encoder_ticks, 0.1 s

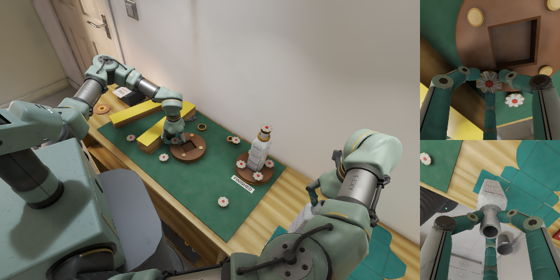R joints 121 29 -121 59 -96 112 -121, 601 -285 317, 0 0 -100, 30 -95 0, 23, tips 0 -19 146, 16 11 146, -17 11 146. L joints 96 59 -112 112 -121 88 -42, 436 330 58, -1 3 -100, 35 -94 -3, 34, tips 0 23 145, 22 -12 146, -23 -13 146. Torso joints 326. Base. Camera 179 -366 898, 36 55 -75, 86 -50 4
3429,2377,669,2721,955,3326,671,23,0,-19,146,16,11,146,-17,11,146,3135,2723,772,3324,673,3054,1566,34,0,23,145,22,-12,146,-23,-13,146,326,0,0,2048

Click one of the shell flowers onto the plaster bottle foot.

3431,2377,668,2721,955,3328,671,8,2,1,136,-9,-4,130,8,-2,131,3137,2727,772,3326,675,3056,1563,20,0,-3,130,-16,8,119,15,7,120,326,0,0,2048
